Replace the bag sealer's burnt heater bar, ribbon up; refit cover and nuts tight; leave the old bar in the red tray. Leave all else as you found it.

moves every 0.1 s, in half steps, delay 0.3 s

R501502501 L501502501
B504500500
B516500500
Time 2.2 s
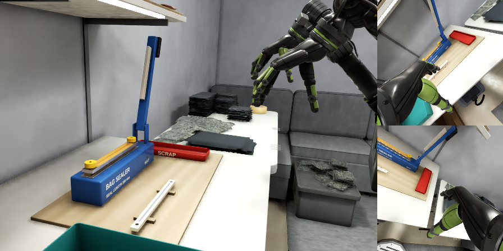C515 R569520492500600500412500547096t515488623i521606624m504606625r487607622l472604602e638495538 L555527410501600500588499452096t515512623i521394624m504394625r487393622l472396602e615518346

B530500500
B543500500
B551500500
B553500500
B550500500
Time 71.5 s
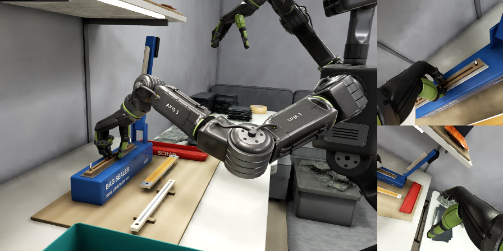C515 R535496511500600501412500548096t515488623i521606624m504606625r487607622l472604602e608467555 L451574447496600501597505475016t515471624i524440626m507441626r490460566l478461560e538548391

Lt501487497i499506498m499504497r500500497l501500497
Lm500506497
L504498498i499506498r500500497l501500497
L504496498r500500497
L504494501m499505498r500500497l500500498
L506490500t500494499i499504499m499502500r500500497l500500498
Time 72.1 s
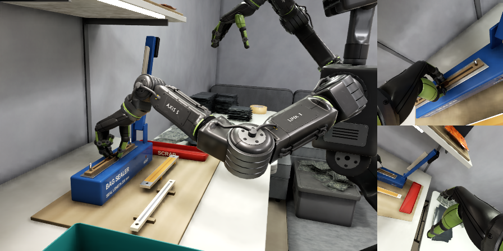C515 R535496511500600501412500548096t515488623i521606624m504606625r487607622l472604602e608467555 L451573446495600501597505475013t515469624i524441626m506441625r490460563l479461557e538548391

L504484498t500494498i500501500m499503499
L504476498t501493498i500503500m500505498r500499498l500499498
L506472500t501494498i500503499
L506470500t501495499i499503499
L504478498t499503502i500502501m500501502r499500508l500501507
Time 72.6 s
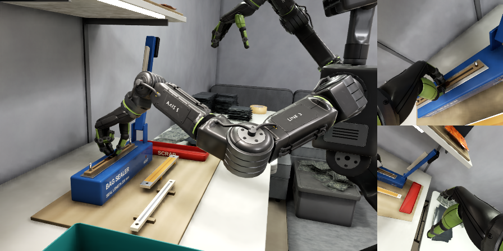C515 R535496511500600501412500548096t515488623i521606624m504606625r487607622l472604602e608467555 L451570446495600501597505475003t515463623i523445624m506444624r491460559l479461554e537547391

L504490498t499503503i501500502
Lt499502502i501502501m500502502
Lt500497501i500502500m500503501r500500502
Lt500495500
Lt500499500i500501500m500501500
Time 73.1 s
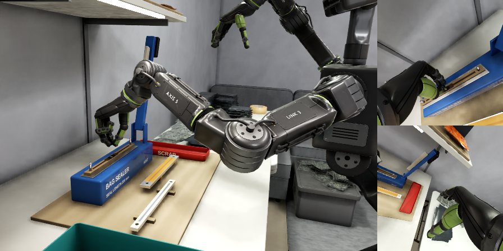C515 R535496511500600501412500548096t515488623i521606624m504606625r487607622l472604602e608467555 L451565447495600501597505475000t515462624i524447626m506447625r490460565l479461559e536545392

Lt501494498i499503499m500503498r500500499l500500499
R506502502 L506500500t501491497i499505498m500505497r500500497l501500497
Lr500500498l501500498
L506498500t500501499i500495500m500495500
Lt500516501i501483502m501482501r500500502l500500501
Lt500523500i500477500m500478500l500500502
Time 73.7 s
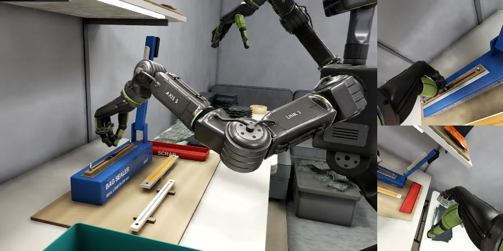C515 R536496511500600501412500548096t515488623i521606624m504606625r487607622l472604602e608467556 L452565447495600501597505475000t515458624i524450625m506450625r490460564l479461558e536545392

Lt500520500i500481499m500481500
Lt500511500i499490499
L504502498
L504506498500500500500
L504510498
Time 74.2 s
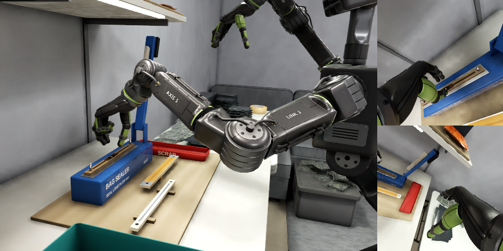C515 R535496511500600501412500548096t515488623i521606624m504606625r487607622l472604602e608467556 L452564447495600501597505475037t515479624i524427625m507427625r490460566l479461559e536545392

L504508498
L504504498
hold
hold
hold
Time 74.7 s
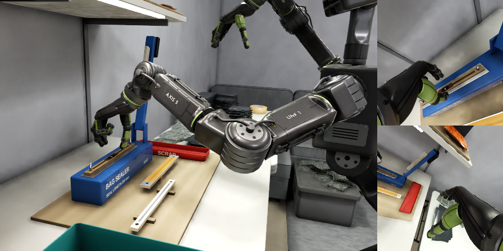C515 R535496511500600501412500548096t515488623i521606624m504606625r487607622l472604602e608467556 L451566447496600501597504474042t515482625i524425625m507424625r490460566l479461559e536546392

hold
L504508498t500496500i500502500m500502500
L505516497501500499500t500493500i500505500m500510500
L505522497i500505500m500505500
L504524498t500495500i500505500m500505500
L506522500501500501500t500496500i500505500m500503500
L506520500i500501500m500502500
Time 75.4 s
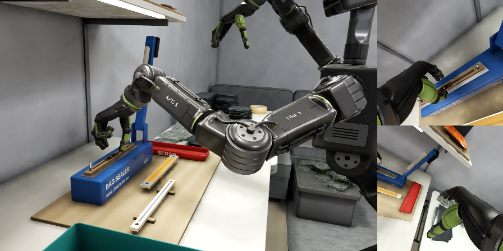C515 R536496511500600501412500548096t515488623i521606624m504606625r487607622l472604602e608467556 L452569446497600501597504474031t515476625i524429625m507431625r490460566l479461559e537547391

L504514498t500493498i500503499m499504499r500500498l500500498
L504512498t500497500i500502500m500502500r500500501l501500500
L504510498t500495498i500504499m500503499r500500499l500500499
Lt500501500i500499500m500499500r500500501l500500501
L504506498t500503501i500499501
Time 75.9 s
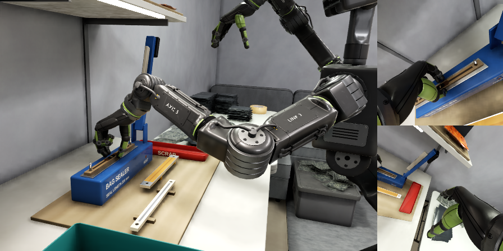C515 R536496511500600501412500548096t515488623i521606624m504606625r487607622l472604602e608467556 L452574446496600501597504474019t515469624i524434625m506435625r490460565l479461558e538548391

Lt499505502i500499501
hold
Lt499505501
Lt500498501i500506500m500504501
L506504500t500496501
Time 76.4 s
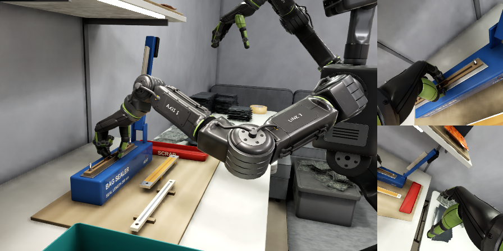C515 R536496511500600501412500548096t515488623i521606624m504606625r487607622l472604602e608467556 L451574447496600502597504474020t515469624i524434626m506435625r490460566l478461559e538548391

L506502500t500496500i500506500m500505500
L504502498t500500499i500501499m500506499
Lt500495498i500504499m500502499
Lt501489497i499505498m500502498r500500499l501500499
Lt501484496i499506498m500503498r500500497l501500497
Li499507498m500505498
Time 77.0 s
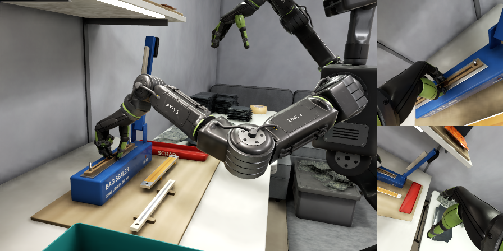C515 R535496511500600501412500548096t515488623i521606624m504606625r487607622l472604602e608467556 L451573446496600501597504474015t515469625i524439626m506440626r490460566l478461559e538548391

Lr500500497l501500497
L504500498r500500497
L506498500l501500498
L506494500r500500497l500500498
L504490498
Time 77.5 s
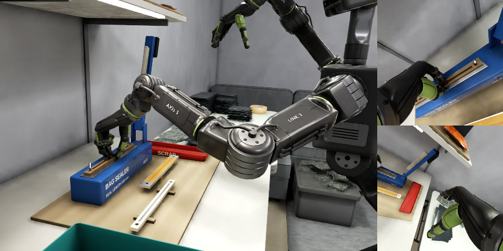C515 R536496511500600501412500548096t515488623i521606624m504606625r487607622l472604602e608467556 L452573446496600501597504474013t515467624i524439626m507439625r490460563l479461556e538548391

R506502500 L504482498t501491498i499506498m499504499r500499497l500499498
L504478498r500499499
L504470498t500496499r500499499l500499499
L506470500t500495498i499503499m500502499r499499499l500499499
L506478500t500495498i499503499
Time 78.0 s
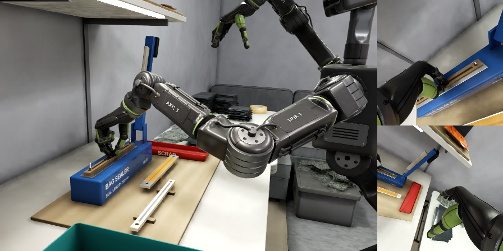C515 R536496511500600501412500548096t515488623i521606624m504606625r487607622l472604602e608467556 L452570446496600501597504474002t515460623i524443625m506443624r490460558l479460553e537547391

L504490498t499502502i500501501m501502501r500501508l500501507
L504496498
Lt500502502i501502501m500502502
Lt500499501i501503501m500504501
Lt501500500i500500501m499500500
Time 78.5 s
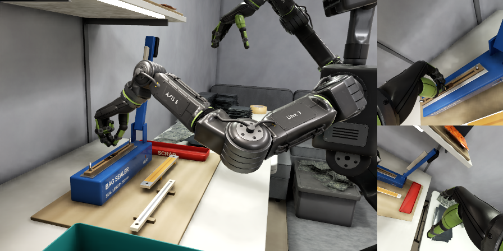C515 R536496511500600501412500548096t515488623i521606624m504606625r487607622l472604602e608467556 L452565446496600501597504474000t515457623i523445625m506445624r490460562l479460556e536546392

Lt501494498i499503499m500503498r500500499
Lt501489496i498505497m500505497r500500497l500500498
R506502502 L506500500t501488496i499506497m500506497r500500498l501500498
Lt501495498i500500499m500500499
L506498500t500511501i501489501m500488501r500500501l500500501
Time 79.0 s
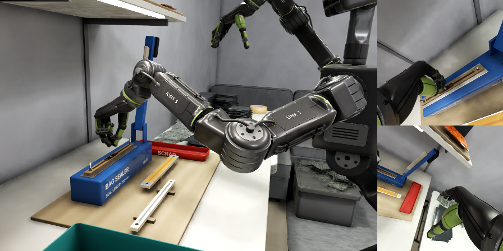C515 R535496511500600501412500548096t515488623i521606624m504606625r487607622l472604602e608467556 L452565446496600501597504474000t515457624i524448626m506447625r490460565l478461559e536546392

Lt500524501i500480501m500479501r500500502l500500502
Lt500525501i500480500m500480501
L504500498500500500500r500500502
hold
L504506498
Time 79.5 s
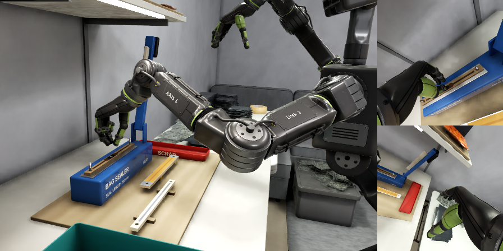C515 R536496512500600501412500548096t515488623i521606624m504606625r487607622l472604602e608468556 L452564447496600501597504474023t515471625i524433626m507432625r490460565l479461559e536546392

L504510498
L504508498499498501500
L504504498
hold
L504502498
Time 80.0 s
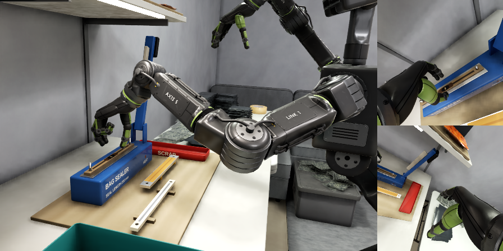C515 R536496512500600501412500548096t515488623i521606624m504606625r487607622l472604602e608468556 L452566446496600501597504474042t515482624i524425625m507425626r490460566l479460559e536546392

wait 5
L507500498
hold
hold
hold
L504510498503500500500t500494500i500509500m500506500
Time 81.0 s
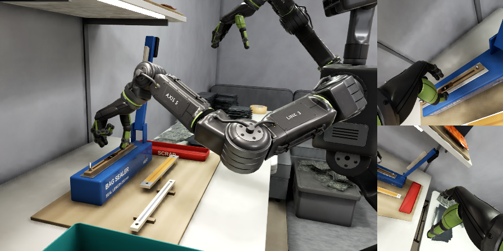C515 R536496512500600501412500548096t515488623i521606624m504606625r487607622l472604602e608468556 L452566446496600500597504475042t515482624i524425625m507425626r490460566l479460559e536546392

L503518497503498500500i500510500
L503522497i500504500m500506500
L503522497t500496500i500503500m500505500
L504522498t500496500
L504520498t499500500i499500500m500501500
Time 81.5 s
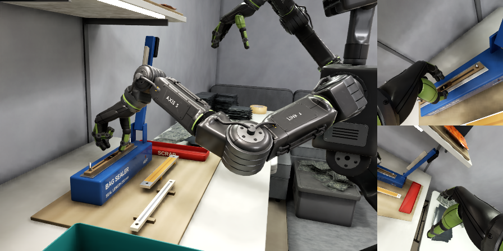C515 R536496511500600501412500548096t515488623i521606624m504606625r487607622l472604602e608468556 L452569446496600501597504475029t515476624i524433625m507431626r490460566l479460559e537547391

L504514498t500495499i499502500m500503499r500499499
L504512498t499500500i500499500m500501500
L504508498t500496499i500502499m500503499r500500499
L504506498t500500501i501500500m500499500r500500501
hold
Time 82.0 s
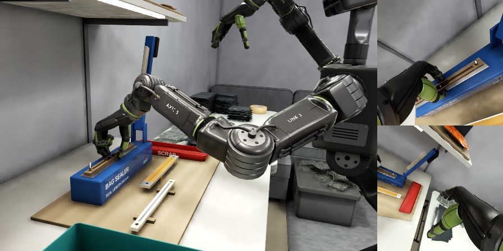C515 R536496511500600501412500548096t515488623i521606624m504606625r487607622l472604602e608468556 L451574446496600501597504475022t515472624i523435625m507435625r490460566l479460559e538549391

Lt500498500m499500500
Lt501493498i499503499m499503499r500500498l500500498
Lr500500497
Lm500504499l501500497
L503502500t501492498i500503500m500505499r500500497
Lr500500497l501500498
L506500500t501491498m500505499r500500497l500500498
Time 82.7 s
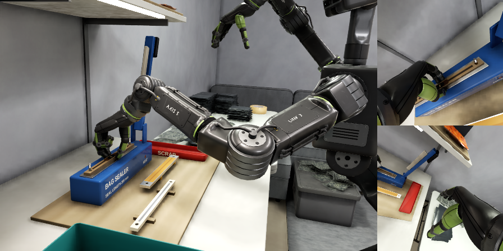C515 R536496511500600501412500548096t515488623i521606624m504606625r487607622l472604602e608468556 L451574446496600501597504475017t515468624i523437624m506437624r490460564l479460558e538549391

Lt500490497i499503499r500500497l500500498
Li499504499m500506498l500500498
R506502500 Lr500499497l500499498
hold
hold
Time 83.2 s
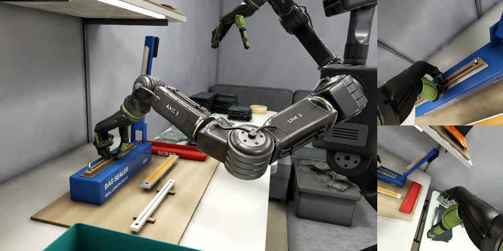C515 R536496511500600501412500548096t515488623i521606624m504606625r487607622l472604602e608468556 L451574446496600501597504475016t515468624i523438625m506438625r491460560l479460554e538549391

L504500498r499499498l500499499
L504498498
L504494498
L504488498
L504480498r500498499l500500499
L507476498
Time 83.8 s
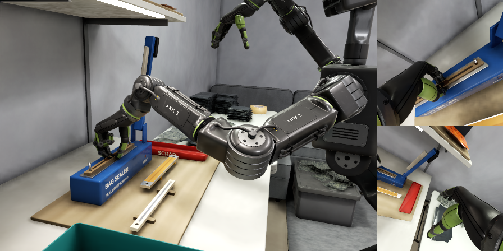C515 R535496511500600501412500548096t515488623i521606624m504606625r487607622l472604602e608468556 L451574446496600501597504475015t515468624i523438625m506438625r490458556l478459552e538549391

L506470500
L504470498
L504480498t501496499
L504490498t500498500i500501500
L506496500t499506503i501500501m500500502r500503511l501502509
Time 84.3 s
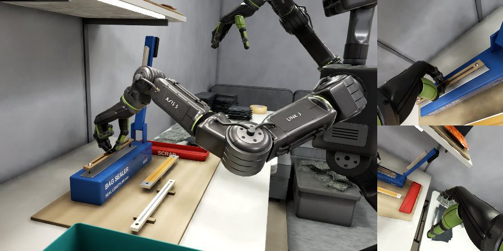C515 R536496511500600501412500548096t515488623i521606624m504606625r487607622l472604602e608468556 L451567446496600501597504475003t515460621i523441624m506443623r490457555l478458551e536547392

Lt499505503i501501501m500501502
L506500500501500501500t500502503i501502501r500502508
Lt500498501i500503501m500504501l500500502
Lt500495500i500504500m500504500
Lt500494500i500506500m500505500
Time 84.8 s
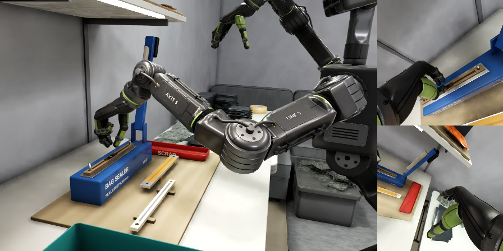C515 R536496511500600501412500548096t515488623i521606624m504606625r487607622l472604602e608468556 L451565446496600501597504475006t515464624i524442625m506444625r490460566l479461559e536546392

Lt500498499i500502499m500501499
R506502502 L506502500t500500499i500500499m500499499
L504504501500500500500t500506500i500494500m500494500
L504508501t500511501i500489501m500489501
L504512501t500512501i500489501m500488501
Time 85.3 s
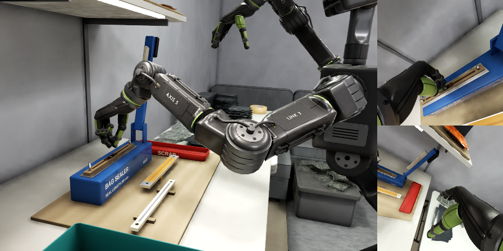C515 R536496512500600501412500548096t515488623i521606624m504606625r487607622l472604602e608468556 L452565446496600502597504475000t515459624i524447625m506448625r490460566l479461559e536546392

R504502498 L504518501t500508500i500493500
L503522500
L503522500499500501500
L504522498
L506520500
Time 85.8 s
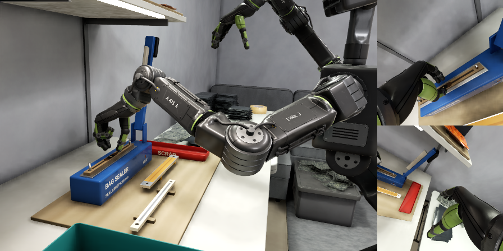C515 R536496512500600501412500548096t515488623i521606624m504606625r487607622l472604602e608468556 L451569447496600501597504475022t515472625i524435625m506434626r490460566l479461559e537548392

L504514498
L504510498
L504508498
L504506498
hold
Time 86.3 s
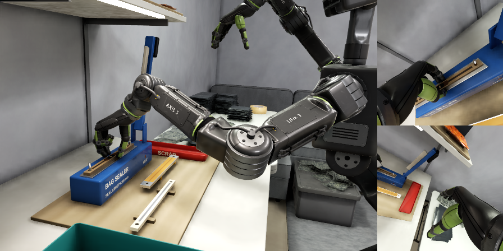C515 R536496512500600501412500548096t515488623i521606624m504606625r487607622l472604602e608468556 L451574447496600501597504475023t515472624i524434625m506434626r490460566l479461559e537549392

hold
L504506498499500492500
L503506500498500485500m501500500
L503506500498500487500
hold
hold
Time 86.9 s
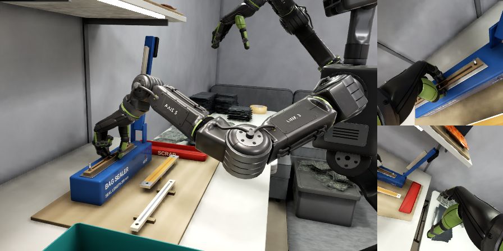C515 R536496512500600501412500548096t515488623i521606624m504606625r487607622l472604602e608468556 L451574447501600500597499475023t515472624i524434625m506435625r490460566l479461559e536549394

Lm500498501
Lt500506500i500494500m500492501
L506498500500500500500t500508500i500491500m500487501
L506488500t500507500m500486501
L506480500502500504500m500494501
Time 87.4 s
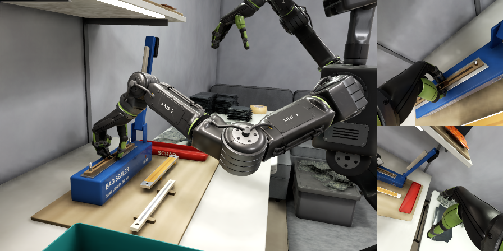C515 R536496512500600501412500548096t515488623i521606624m504606625r487607622l472604602e608468556 L451574447503600499597497475025t515473624i524433625m507435624r490460566l479461559e535549395

L508480499502500507500m500501500
L507488498m500503500
hold
hold
hold
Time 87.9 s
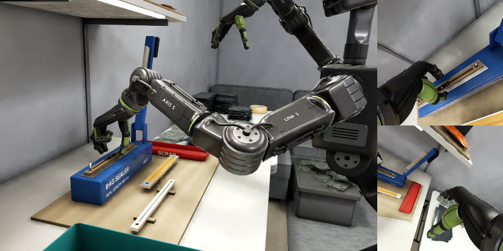C515 R536496512500600501412500548096t515488623i521606624m504606625r487607622l472604602e608468556 L451570447500600499597500474040t515480624i524425625m507424625r490460566l479461559e535548394

Lt500501500i499499500m500501500
Lt500508501i498491502m499511495
Lt500519501i495480501m498523480
Lt500526499i494474498m499528461
Lt501523497i494479496m501518457
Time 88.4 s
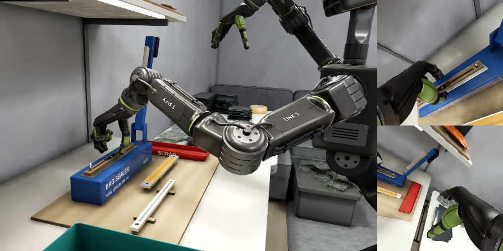C515 R536496512500600501412500548096t515488623i521606624m504606625r487607622l472604602e608468556 L451570447500600499597500474042t515483625i523422626m506429624r490460566l479461559e535548394

Li496489497m501507473
Lt500506499
Lm500500497
hold
hold
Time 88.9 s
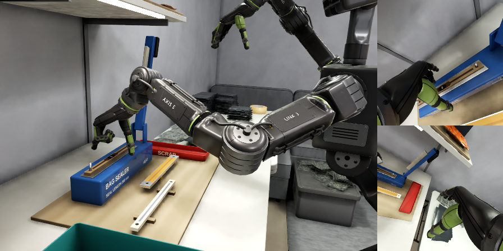C515 R536496512500600501412500548096t515488623i521606624m504606625r487607622l472604602e608468556 L451570447500600499597500474071t515512623i515395624m506457576r490460566l479461559e535548394

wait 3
Lt500485501i500517500
Lt500484501i500518498
Lt500487498i500516493
Lt500491493i501513484
Lt501489485i501511486
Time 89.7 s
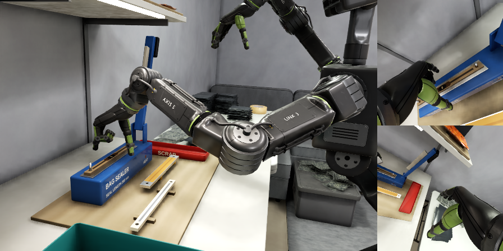C515 R536496512500600501412500548096t515488623i521606624m504606625r487607622l472604602e608468556 L451570447500600499597500474052t515500625i515410624m506456575r490460566l479461559e535548394

Lt501490485i501509492
Lt501490489i501509498
Lt501489496i501505500
Lt500494499i501505499
Lt500489497i502513495m500500497r500500498l500500498
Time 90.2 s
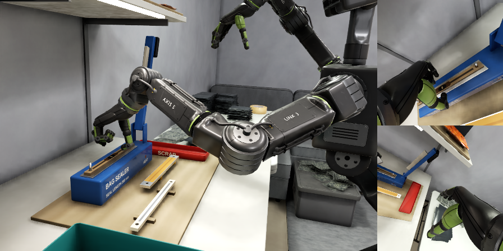C515 R536496512500600501412500548096t515488623i521606624m504606625r487607622l472604602e608468556 L451570447500600499597500474026t516483608i517428608m506456575r490460566l479461559e535548394

Lt500500499i500501500m501500500r500500501l501500500
Lt501500500m500500501r500500501l500500501
Lr500500501
hold
hold
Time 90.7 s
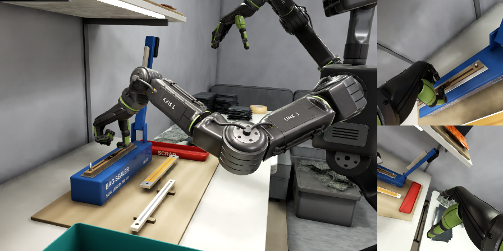C515 R536496512500600501412500548096t515488623i521606624m504606625r487607622l472604602e608468556 L451570447500600499597500474015t517475606i518434607m506456574r490460566l479461559e535548394

L504510496t500498500i500502500m500500499l501500499
L504520493503498500500t500492498i501508497m500500497r500500498l501500498
L505526494t500496499i500504499m500500499r500500499l500500499
L505524494t500501501i500498501m500500501r500500501l500500501
L505522497r500500501
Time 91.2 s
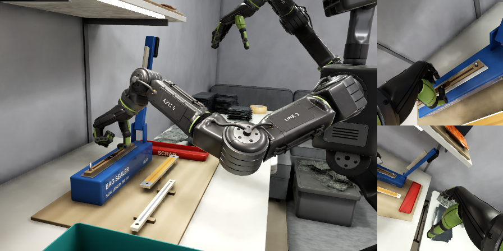C515 R536496512500600501412500548096t515488623i521606624m504606625r487607622l472604602e608468556 L451572446500600500597500475012t517472606i518435607m506456573r490460566l479461559e536548393

L504520498
L504516498t500501500
L504510498
L504506498
L506506500
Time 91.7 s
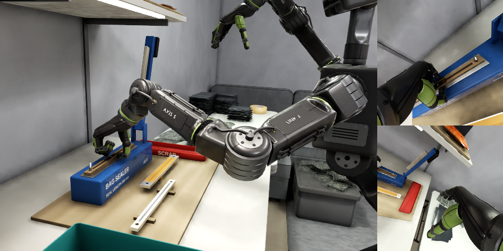C515 R536496512500600501412500548096t515488623i521606624m504606625r487607622l472604602e608468556 L451578446500600500597500475013t517473607i518433608m506456574r490460566l479461560e537550392

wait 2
Lt500495500i500504500
L504504498
Li500504500
Li500504501
Li500504501
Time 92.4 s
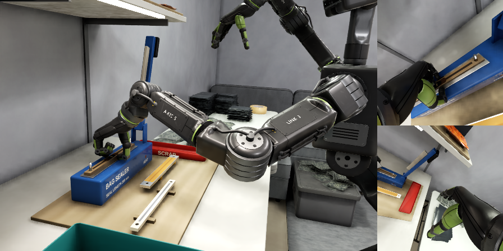C515 R536496512500600501412500548096t515488623i521606624m504606625r487607622l472604602e608468556 L451579446500600501597500475010t517471606i518435607m506456574r490460566l479461560e537551392

Lt500503500i500500501
Lt500500499i500501499m500500499r500500499l500500499
Lt501497498i501503498m500500497r500500497l500500497
Ll501500497
Lt500496499i500504499m500500497r500500497
Li500504499m500500497r500500497l501499498
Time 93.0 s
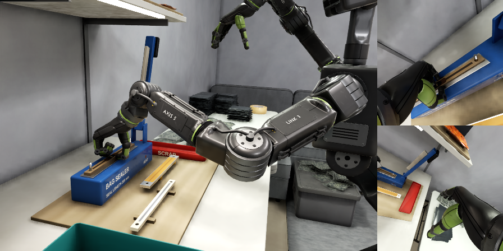C515 R536496512500600501412500548096t515488623i521606624m504606625r487607622l472604602e608468556 L451579446500600501597500475006t518469606i518439607m506457573r490460565l479461559e537551392

Lm500500497r500500497l500500498
Lm500500497r500500497l500500498
Lm500500497r500500497l500500498
hold
Lm500500497r500499498l500499498
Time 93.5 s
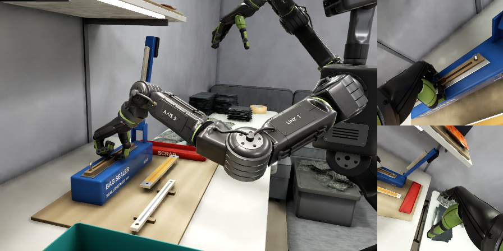C515 R536496512500600501412500548096t515488623i521606624m504606625r487607622l472604602e608468556 L451579446500600501597500475005t518468606i518439607m506456568r490460560l479460555e537551392

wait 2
L506502500m500499499r499499499l500499499
L506500500
L504496498
L504492498m500499499r500499499l500500499
L504488498
